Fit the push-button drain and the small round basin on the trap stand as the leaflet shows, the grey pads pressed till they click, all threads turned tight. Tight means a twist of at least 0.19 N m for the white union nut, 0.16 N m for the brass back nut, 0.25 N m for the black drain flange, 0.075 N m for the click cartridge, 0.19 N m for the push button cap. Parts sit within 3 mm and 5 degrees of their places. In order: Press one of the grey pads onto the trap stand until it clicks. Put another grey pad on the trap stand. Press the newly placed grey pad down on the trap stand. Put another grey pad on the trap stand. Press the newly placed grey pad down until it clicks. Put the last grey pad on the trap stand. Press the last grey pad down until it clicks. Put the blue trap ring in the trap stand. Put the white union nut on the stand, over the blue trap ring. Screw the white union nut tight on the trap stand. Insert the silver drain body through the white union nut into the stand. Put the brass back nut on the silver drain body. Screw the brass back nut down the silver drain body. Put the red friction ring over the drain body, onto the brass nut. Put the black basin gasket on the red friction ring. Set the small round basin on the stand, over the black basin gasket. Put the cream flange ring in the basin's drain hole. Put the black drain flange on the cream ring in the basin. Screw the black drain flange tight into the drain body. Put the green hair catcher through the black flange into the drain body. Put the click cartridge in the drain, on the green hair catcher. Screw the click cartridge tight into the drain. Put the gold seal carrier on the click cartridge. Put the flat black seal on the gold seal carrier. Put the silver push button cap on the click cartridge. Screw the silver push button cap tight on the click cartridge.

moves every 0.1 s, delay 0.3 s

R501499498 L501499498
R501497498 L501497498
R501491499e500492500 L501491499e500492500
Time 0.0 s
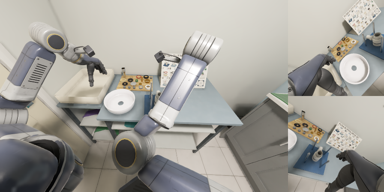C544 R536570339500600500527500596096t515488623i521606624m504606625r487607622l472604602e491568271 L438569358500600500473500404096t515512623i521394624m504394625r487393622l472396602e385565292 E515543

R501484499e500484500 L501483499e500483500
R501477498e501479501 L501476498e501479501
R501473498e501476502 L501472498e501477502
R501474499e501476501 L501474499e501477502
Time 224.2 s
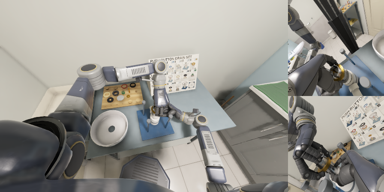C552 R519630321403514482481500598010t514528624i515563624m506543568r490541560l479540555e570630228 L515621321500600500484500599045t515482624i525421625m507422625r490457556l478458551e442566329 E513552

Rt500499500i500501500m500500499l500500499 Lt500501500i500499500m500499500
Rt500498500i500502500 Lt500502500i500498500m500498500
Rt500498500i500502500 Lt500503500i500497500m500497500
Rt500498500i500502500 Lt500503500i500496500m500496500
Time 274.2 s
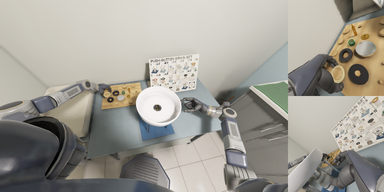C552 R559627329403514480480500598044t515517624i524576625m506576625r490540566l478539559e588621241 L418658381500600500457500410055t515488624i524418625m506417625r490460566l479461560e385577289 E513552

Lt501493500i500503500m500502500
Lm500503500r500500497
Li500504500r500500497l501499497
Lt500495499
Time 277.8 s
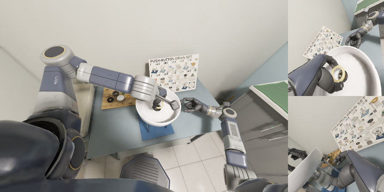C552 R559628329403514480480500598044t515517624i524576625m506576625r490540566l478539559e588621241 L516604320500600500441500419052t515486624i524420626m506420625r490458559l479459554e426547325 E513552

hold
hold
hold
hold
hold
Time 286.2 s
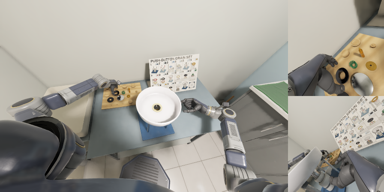C552 R559628329403514480480500598027t515518625i515576626m506544574r490540566l479539559e588621241 L436649384500600500497500400068t515495625i524412626m506412625r490460566l479461559e389580295 E513552

L500518499
L500514499
L500507499
hold
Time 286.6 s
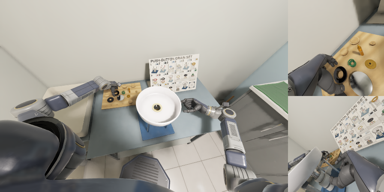C552 R559628329403514480480500598027t515518625i515576626m506544574r490540566l479539559e588621241 L436654383500600500497500400068t515495625i524412626m506412625r490460566l479461559e390582295 E513552

hold
Lt500496500i500503500m500504500
Lt500490500i500510500m500510500
L500500499t500496500i500501500m500502500r500500499
Li500501500m500502500r500501500
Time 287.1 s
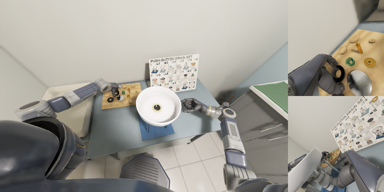C552 R559628329403514480480500598027t515518625i515576626m506544574r490540566l479539559e588621241 L436656383500600500497500400068t515495625i524412626m506412625r490460566l479461559e391585294 E513552

Lt500497500i500504500m500499500r500501500
Li500504500r500500501
Li500504500r500499500
Lt500499500i500501500m500502500
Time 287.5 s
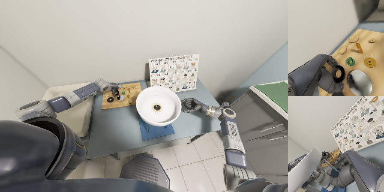C552 R559628329403514480480500598027t515518625i515576626m506544574r490540566l479539559e588621241 L436657383500600500497500400058t515489625i524416626m506417625r490460566l479461559e391585294 E513552

Lt500495499i500503499m500504499r500500498l500500499
Lt501490499i499505499m500506499r500500497l501500497
Lt501489499i499505499
Lt501488499i499507500m500506500r500500497
Lr500500497l501500497
Lm500506499
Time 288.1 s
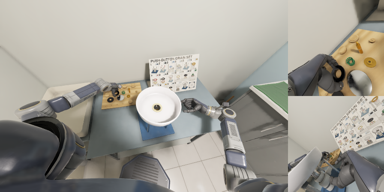C552 R559628329403514480480500598027t515518625i515576626m506544574r490540566l479539559e588621241 L436657383500600500497500400051t515486624i524420625m506419625r490460564l479461558e391585294 E513552

Lr500500497
R497500498 L500496499r500500497l500500498
R483502495 L500484499
R468504492 L502470497e494482503
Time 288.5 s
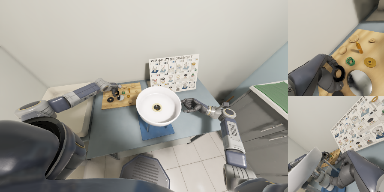C552 R559628329403514480480500598027t515518625i515576626m506544574r490540566l479539559e588621241 L436657383500600500497500400050t515485624i524421626m506419625r490460561l480461555e391585294 E513552

R461503490 L508460491500501500500r500499498l500499499
R461502490 L516456483500503500500
R461501490 L525457475500505500500
R461500490e479507488 L531460470500507500500r499499499l500499499e495480500
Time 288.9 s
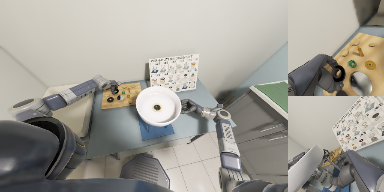C552 R549629327403514480480500598027t515518625i515576626m506544574r490540566l479539559e584624238 L437648383500600500497500400050t515485625i524421626m506420625r491460558l479461553e389581294 E513552

R463499491 L533463468500507500500e498480503
R466499492 L533463468499507500500e500482505
R472500493 L534463467499507500500t500488498r500498499l500499499e501481507
R479500494 L534462467500507500500e504479510
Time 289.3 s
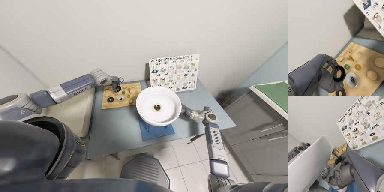C552 R532630323403514480480500598027t515518625i515576626m506544574r490540566l479539559e573629233 L448630372500600501488501401050t515485625i524421626m506420625r490459557l479459552e386573293 E513552

R483500495 L534462467500507500500e506479512
R486499496 L534463468499507500500
R492499497 L534463468499507500500
L534462467500507500500
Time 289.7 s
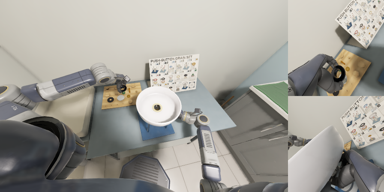C552 R520630321403514480480500598027t515518625i515576626m506544574r490540566l479539559e565631229 L463614358500600501478501402050t515485624i524421626m506420625r490457556l478458551e386564295 E513552

L534462467500507500500e518475520
L534463468499507500500e521473521
L534466468499507500500e524477522
L535471469499507499500e530491526
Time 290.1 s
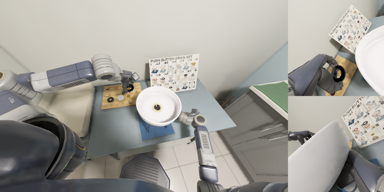C552 R517630321403514480480500598027t515518625i515576626m506544574r490540566l479539559e562632229 L477597343500600501468501405050t515485624i524421626m506420625r490457556l478458551e390555302 E513552

L537483473500507499500e535498528
L539497477500508500500e537496526
L540512480500509500500e538499523
L540524483500510500500e537505520
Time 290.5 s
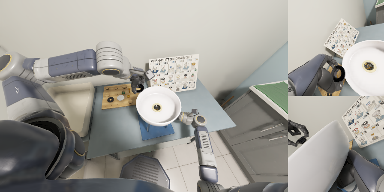C552 R517630321403514480480500598027t515518625i515576626m506544574r490540566l479539559e562632229 L492584330500600500458500409050t515485624i524421626m506420625r490457556l478458551e401546312 E513552

L535532487499509500500
L527534491500507500500
L516533494500504499500t502490499i499507499m500503500
L507530496e507515503
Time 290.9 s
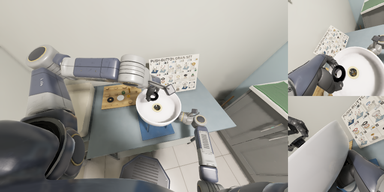C552 R517630321403514480480500598027t515518625i515576626m506544574r490540566l479539559e562631229 L509591322499600500446500416049t514485624i524421626m506421625r490457556l478458551e418546322 E513552

L501519497t502491499m500502500
L500506498m500501500
Lt501492500
Li500506499
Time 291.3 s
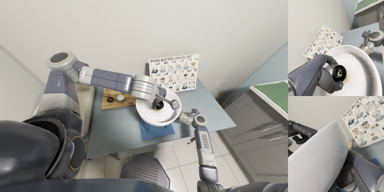C552 R517630321403514480480500598027t515518625i515576626m506544574r490540566l479539559e562632228 L515605320500600500442499419049t515485624i524420626m506422625r490457556l478458551e426553326 E513552

hold
Lt500492499
Lt500493499i499505500l500500501
Lt500494499m501500500r500500501
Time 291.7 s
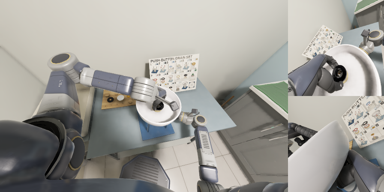C552 R517630321403514480480500598027t515518625i515576626m506544574r490540566l479539559e562632229 L516606320500600500442500419049t515485625i524421626m506422625r490457556l478458551e426554326 E513552

hold
Lt501494499i499506499
Lt501492499m500502499
L499500499i499507499
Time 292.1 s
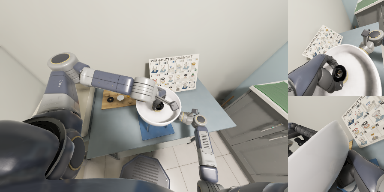C552 R517630321403514480480500598027t515518625i515576626m506544574r490540566l479539559e562632228 L516606320500600500442500419050t515485624i524420626m506421625r490457556l478458551e426554326 E513552

L498505501t502489499i499508499m500503499r500500499
Rt500506500i500495500 L496510503m500503500
Rt500514500i500487500 L497509502t502488499l501500499
L499506500t501489499
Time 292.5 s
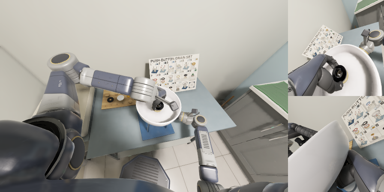C552 R517630321403514480480500598027t515518625i515576626m506544574r490540566l479539559e562632229 L515606320500600500442500419049t515485624i524421625m506421625r490457557l478458552e426554326 E513552

Rt500507499i500494499r500500499 L500505499
Rt502517494i503484494m500500498r500500498l500501498 L500504499t501491499i499507500m500502500
Rt503530488i505471488m500500497r500500497l501500497 Lt501492499i499506500
Rt504536484i506466484m500500497r500500497l501500497 Ll500500501
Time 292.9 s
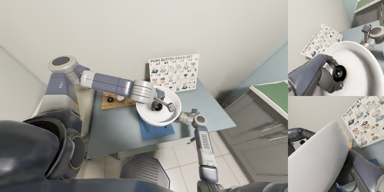C552 R517630321403514480480500598015t515526625i515568626m506544574r490540566l479539559e562632228 L515610321500600500442500419049t515485624i524421625m506422625r490457556l478458551e424556325 E513552

Ri505465484m500500497r500500497l501500498 Lt501493499i499506499m500501499r500500501
R500499499t504537484i505464483m500500497r500500497l500500498
Rm500500497r500500497l500500498
Rm500500497r500500497l500500498 Lt501491499i499508499m500503500
